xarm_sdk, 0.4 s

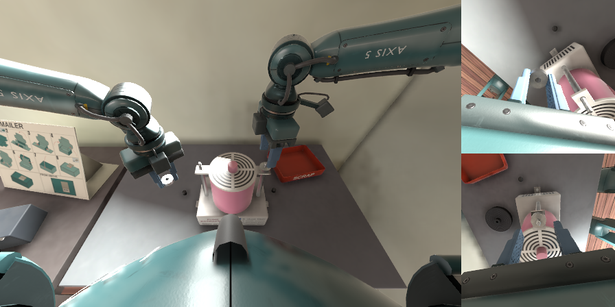R 380 -94 277, 0 -1 -100, -99 -13 1, 52. L 343 167 220, 0 0 -100, 62 -79 0, 28. Base. Head 0 46. Camera 110 0 557, 70 0 -72, 0 -100 0
right.set_servo_cartesian([379.8, -93.8, 277.2, 179.7, -0.6, -82.3])
right.set_gripper_position(398)
left.set_servo_cartesian([342.9, 166.7, 220.0, -179.9, 0.0, 38.2])
left.set_gripper_position(215)
base.move(0.0, 0.0, 0.0)
head.move(0.0, 45.9)

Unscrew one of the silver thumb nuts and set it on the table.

right.set_servo_cartesian([379.7, -94.6, 277.2, 179.7, -0.5, -82.3])
left.set_servo_cartesian([334.6, 185.5, 124.4, -179.5, -0.2, 20.2])
left.set_gripper_position(7)
base.move(-0.2, 0.0, 0.0)
